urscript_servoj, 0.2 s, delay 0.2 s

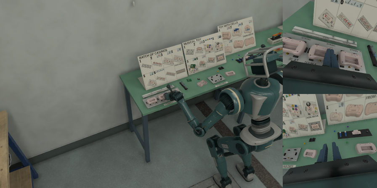R joints 68 95 -63 129 -117 44 40, 473 -356 972, 82 13 -56, 15 -99 -1, 16. L joints 6 28 30 115 -140 77 -10, 491 465 864, 82 3 -57, 4 -100 0, 0. Torso joints 286. Base. Camera -792 1158 2242, 68 -25 -68, -40 -92 -6
servoj([1.1917, 1.6502, -1.1022, 2.2551, -2.0359, 0.7759, 0.6901]) # right
rq_move(218) # right
servoj([0.1033, 0.4939, 0.5253, 2.0034, -2.4502, 1.3435, -0.1802]) # left
rq_move(255) # left
set_torso([0.286])
set_base([0.000, 0.000, 0.0000])

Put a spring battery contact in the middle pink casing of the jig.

servoj([0.1026, 0.4934, 0.5252, 2.0032, -2.4504, 1.3423, -0.1804]) # left
rq_move(204) # left
set_base([0.000, 0.000, -0.0003])
